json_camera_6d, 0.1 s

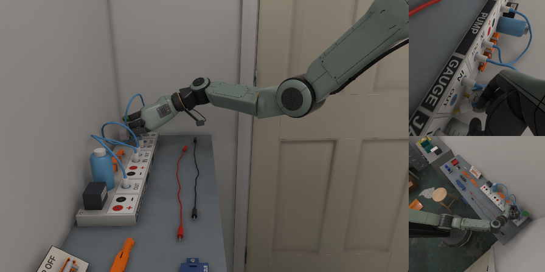R -232 -30 1119, -74 21 64, -53 41 -74, 9, tips 22 36 129, 23 76 131, 8 53 89, -13 49 79. Base. Camera 467, 0 -93 -37
{"arm": {"position": [-0.232, -0.030, 1.119], "rotation": [0.419, 0.887, 0.194, -0.526, 0.411, -0.745], "gripper": 0.009, "thumb": [0.022, 0.036, 0.129], "index": [0.023, 0.076, 0.131], "middle": [0.008, 0.053, 0.089], "ring": [-0.013, 0.049, 0.079]}, "base": [0.000, 0.000, 0.000]}

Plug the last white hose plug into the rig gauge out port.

{"arm": {"position": [-0.232, -0.047, 1.100], "rotation": [0.384, 0.906, 0.179, -0.548, 0.380, -0.746], "gripper": 0.010, "thumb": [0.022, 0.036, 0.130], "index": [0.023, 0.076, 0.131], "middle": [0.008, 0.053, 0.088], "ring": [-0.013, 0.049, 0.080]}, "base": [0.000, 0.000, 0.000]}
